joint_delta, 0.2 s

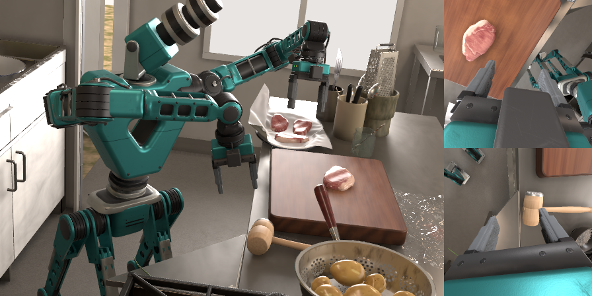R joints 112 15 -101 87 -65 72 -76, 455 35 1055, 3 25 -97, 57 79 23, 73. L joints 29 102 5 112 120 -101 7, 320 386 1166, 21 -20 -96, -36 -92 11, 82. Torso joints 191. Camera 1563 -974 1749, -71 60 -37, 62 78 9

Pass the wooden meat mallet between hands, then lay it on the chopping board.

R459503479454478451516500 L555490448501509517458500
